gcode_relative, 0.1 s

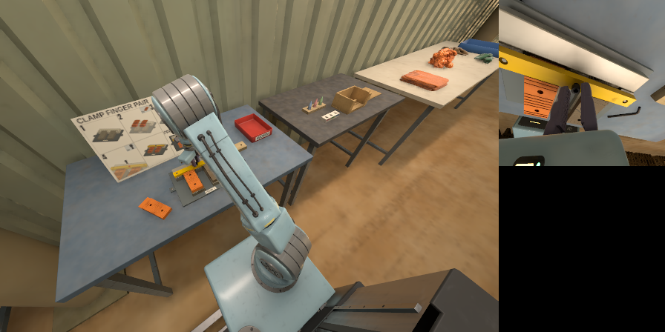R 580 59 67, -1 0 -100, 60 -80 0, 18. Base. Camera 5 142 636, 55 -36 -76, -55 -84 0

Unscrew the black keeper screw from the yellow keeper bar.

G91 G1 X-2.1 Y-0.1 Z0.6 A-0.2 B-0.4 C-12.2 S18.0
